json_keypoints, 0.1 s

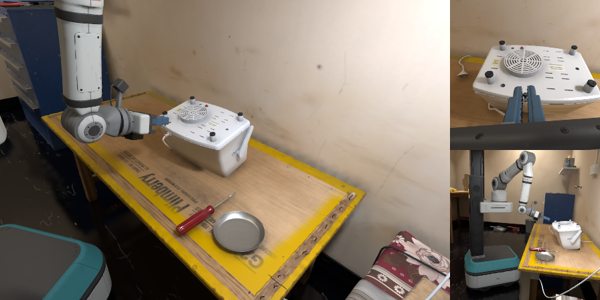R 366 -394 199, 88 -37 -31, -35 -93 14, 7. Base. Camera -262 -711 528, 83 18 -52, 23 -97 4
{"arm": {"points": [260.6, -349.8, 235.5, 370.3, -382.0, 196.8, 361.1, -406.7, 200.6]}, "base": [0.0, 0.0, 0.000]}

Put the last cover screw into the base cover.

{"arm": {"points": [292.0, -310.4, 237.5, 397.0, -354.9, 198.5, 387.4, -372.9, 198.8]}, "base": [0.2, 0.0, 0.000]}
